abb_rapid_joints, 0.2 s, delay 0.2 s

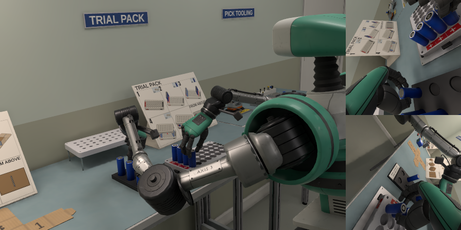R joints 82 27 -69 107 70 -66 -17, 480 70 85, 31 -2 -95, 6 100 0, 27, tips 15 26 124, 25 68 125, 6 67 126, -10 42 56, -22 42 51. L joints 65 41 -39 85 71 -70 -48, 648 206 70, 35 14 -93, -38 93 0, 20, tips 15 -28 124, 24 -63 125, 6 -64 125, -10 -40 65, -22 -39 59. Torso joints 208. Base. Camera -276 846 529, 71 -65 -27, -69 -72 -6
T_ROB_R: MoveAbsJ [81.8,27.3,-69.2,107.2,70.4,-66.3,-16.9], vmax, fine, tool0;
T_ROB_R: g_MoveTo 26.8;
T_ROB_R: Set_thumb [14.8,25.8,123.9];
T_ROB_R: Set_index [24.6,68.0,125.4];
T_ROB_R: Set_middle [6.1,67.2,125.7];
T_ROB_R: Set_ring [-9.8,42.2,56.2];
T_ROB_R: Set_little [-21.9,41.6,51.1];
T_ROB_L: MoveAbsJ [65.2,40.6,-39.2,84.6,70.5,-70.1,-48.4], vmax, fine, tool0;
T_ROB_L: g_MoveTo 20.3;
T_ROB_L: Set_thumb [14.9,-28.3,124.4];
T_ROB_L: Set_index [23.8,-63.5,125.4];
T_ROB_L: Set_middle [6.0,-63.8,124.9];
T_ROB_L: Set_ring [-10.2,-40.1,65.1];
T_ROB_L: Set_little [-21.6,-38.9,59.1];
Set_torso [208.2];
Set_base [0.0,0.0,0.0];

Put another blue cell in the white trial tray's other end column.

T_ROB_R: MoveAbsJ [84.1,35.3,-62.7,111.3,79.2,-70.9,-21.6], vmax, fine, tool0;
T_ROB_R: g_MoveTo 31.0;
T_ROB_R: Set_thumb [14.9,24.3,123.9];
T_ROB_R: Set_index [23.6,69.7,125.4];
T_ROB_R: Set_middle [6.1,70.2,125.7];
T_ROB_R: Set_ring [-9.7,39.1,61.8];
T_ROB_R: Set_little [-21.7,39.1,56.5];
T_ROB_L: MoveAbsJ [68.7,39.9,-41.0,86.4,70.7,-72.1,-45.5], vmax, fine, tool0;
T_ROB_L: g_MoveTo 4.3;
T_ROB_L: Set_thumb [16.9,-48.3,118.4];
T_ROB_L: Set_index [21.9,-52.4,122.4];
T_ROB_L: Set_middle [6.0,-54.6,121.9];
T_ROB_L: Set_ring [-10.2,-40.4,60.7];
T_ROB_L: Set_little [-20.5,-40.2,54.8];
Set_base [-0.2,0.0,0.0];
